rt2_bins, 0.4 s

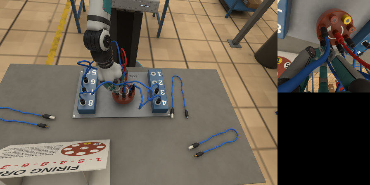R 664 19 950, 9 24 -97, 37 89 26, 5, tips 0 -7 147, 9 -2 151, 8 9 149, -8 9 149, -9 -1 150. Base. Camera 1055 63 1537, -54 9 -84, -2 99 12

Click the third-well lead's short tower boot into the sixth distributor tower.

0 126 127 127 128 127 128 255 128 128 128 128 128 128 128 128 128 128 128 128 128 128 128 128 128 128
